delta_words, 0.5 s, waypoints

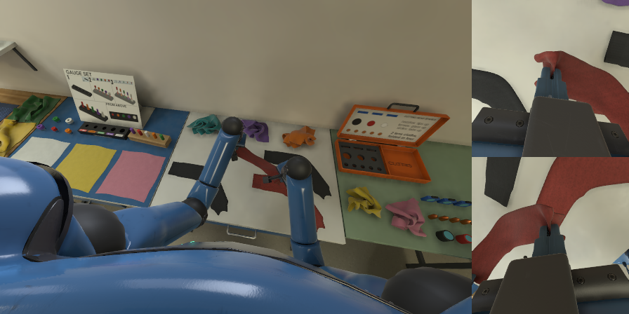R 200 688 323, 5 95 30, 43 25 -87, 3. L -1 689 489, 5 95 30, 98 0 -17, 3. Base. Head 10 58. Camera 1644, 0 85 53, 100 0 0

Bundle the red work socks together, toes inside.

R right 152 down 16 near 87 tipnear 3 close 3 L right 153 down 15 near 88 tipnear 3 close 3 B500500500 E501500
